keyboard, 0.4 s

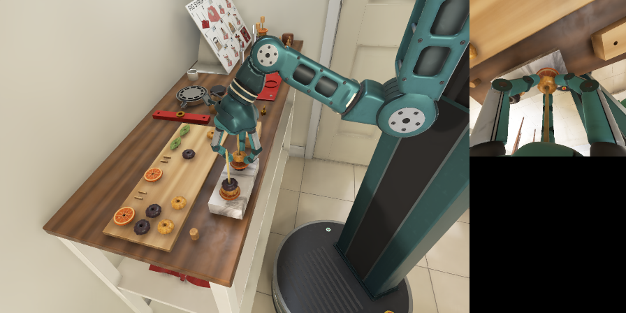R -18 434 469, -1 100 0, 95 1 32, 30, tips 0 -24 152, 19 11 152, -21 12 152. Base. Camera 1356, -5 69 73, 100 7 0

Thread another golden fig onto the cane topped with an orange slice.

> r9 s1 z2 thumb 0 -6 2 index 8 5 3 middle -8 6 4
